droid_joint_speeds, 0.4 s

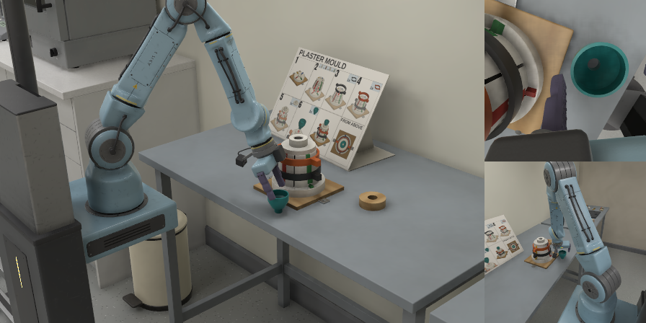R joints 21 29 -18 133 22 -3 3, 395 -283 919, 20 -35 -92, -86 -51 0, 72. Torso joints 534. Base. Camera -694 -1514 1714, 56 72 -41, 78 -63 -4

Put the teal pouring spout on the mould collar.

[0.18, 0.11, 0.16, 0.00, -0.01, -0.15, 0.05, 0.00, 0.000, 0.000, 0.000, 0.000]
